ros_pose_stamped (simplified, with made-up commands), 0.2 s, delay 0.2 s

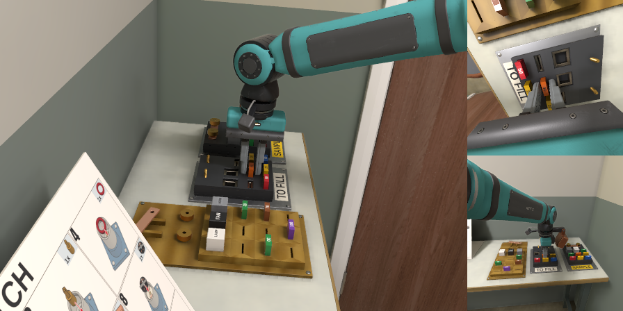R 405 -392 44, 0 0 -100, 95 -31 0, 18. Camera 710 424 521, -27 -84 -46, -96 27 7
pose: {position: {x: 0.4048, y: -0.3919, z: 0.0442}, orientation: {x: 0.810, y: 0.586, z: -0.001, w: 0.002}}
gripper: {position: 0.0179}

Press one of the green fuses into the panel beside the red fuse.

pose: {position: {x: 0.4123, y: -0.3726, z: 0.0738}, orientation: {x: 0.810, y: 0.586, z: -0.002, w: 0.002}}
